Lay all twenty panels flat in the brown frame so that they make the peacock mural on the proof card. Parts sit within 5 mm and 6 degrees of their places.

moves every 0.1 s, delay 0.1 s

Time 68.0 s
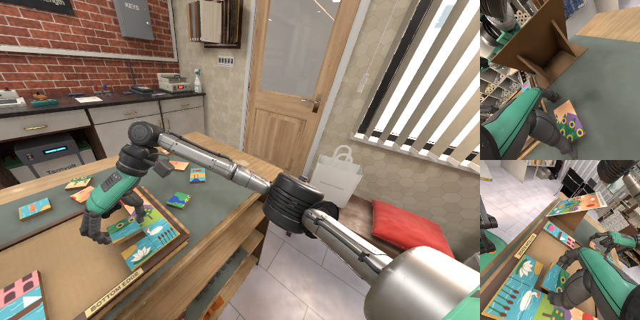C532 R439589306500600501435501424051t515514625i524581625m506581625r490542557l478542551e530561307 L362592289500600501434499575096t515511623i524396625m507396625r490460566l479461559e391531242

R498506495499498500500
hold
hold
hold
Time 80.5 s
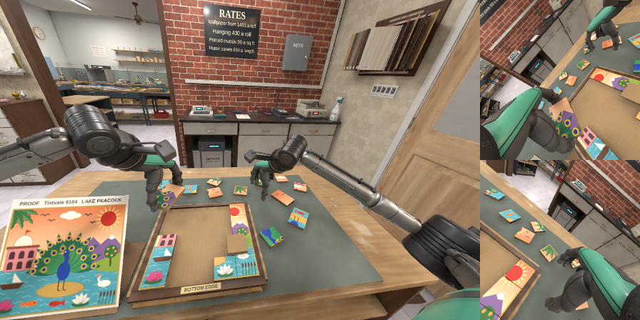C529 R527591365493600500493500600073t515503624i524591625m506591625r490540566l479539560e600568294 L463576332500600499484499401079t515499624i523405626m507405625r490457556l478458552e396547254

R542510527500547502500 L550546518501485500500
R542510527500547502500 L549546518500486500500e544515532
R542510526501547502500 L546543517500487500500e545514528
R541510526501547501500 L540539515501489501500e543514522
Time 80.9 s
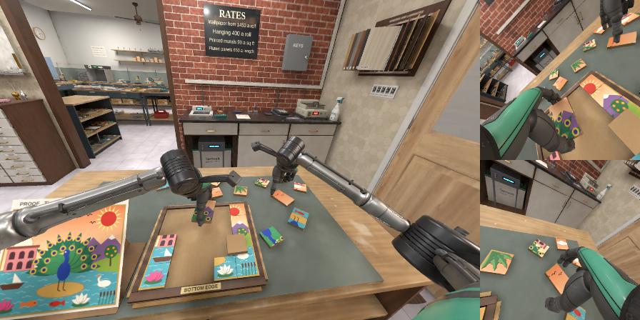C529 R544595377490599506558500582073t515503624i524591625m506591625r490540566l479539560e595571297 L484596340500600499505499400079t515499624i523405626m507405625r490457556l478458552e414554267

R540510526501548501500 L527531510501492501500e531513513
R540510526501548501500 L513520506e517508506
R540511526502547500500 L504510502500498500500t501490500m499505500
R538511525502546499500
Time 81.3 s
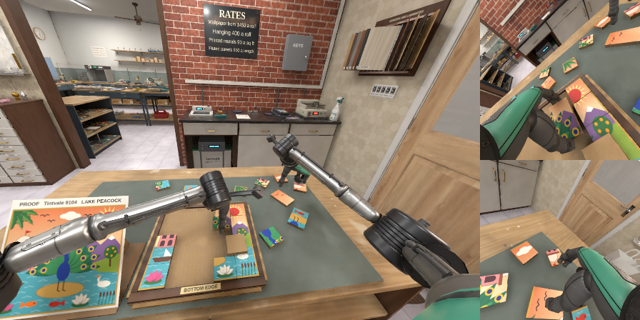C529 R562599389495599514597501526073t515503624i524591625m506591625r490540566l479539560e583572304 L492605343500600499512499401079t515499624i523405626m507405625r490457556l478458552e423558271

R532511522502540499500
R526512518501533499500
R520513513501525499500
R511514507501515499500
